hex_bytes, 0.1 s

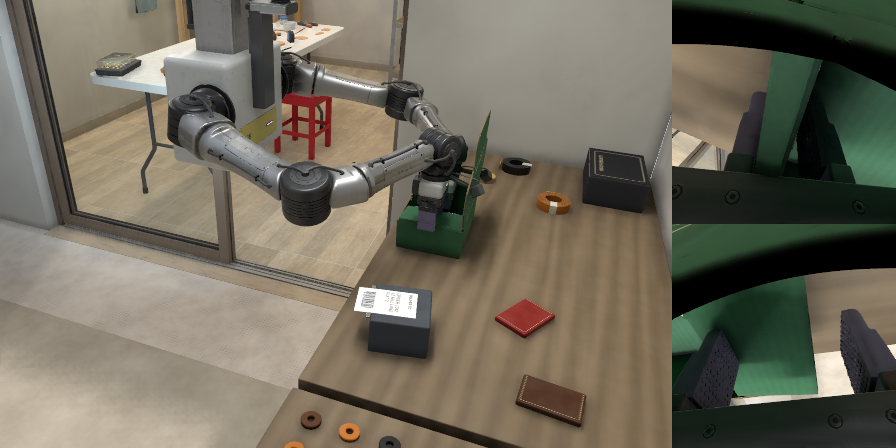R 239 642 1186, 0 100 -1, -35 0 -94, 79. L 317 707 1405, 11 95 30, -32 32 -89, 26. Base. Camera 739, 1 49 87, 100 -3 0

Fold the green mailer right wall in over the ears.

8077C88318008008005B6800800800800800800CE7800800800
